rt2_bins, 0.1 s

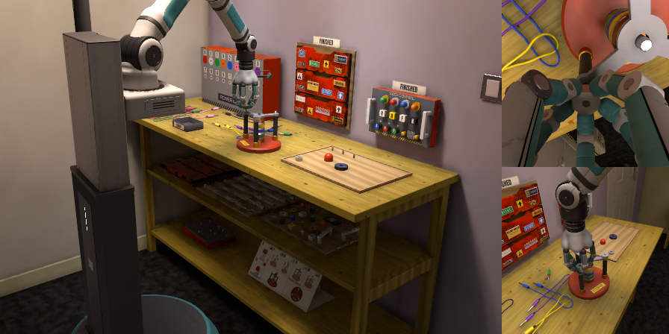R 594 214 170, 0 0 -100, -99 -17 0, 22, tips 0 -18 146, 19 -6 146, 12 16 146, -11 15 146, -18 -6 147. Base. Camera -574 -1649 704, 51 79 -35, 84 -54 1

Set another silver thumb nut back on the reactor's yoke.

0 128 128 127 128 128 128 244 128 128 128 128 128 128 128 128 128 128 128 128 128 128 128 128 128 128
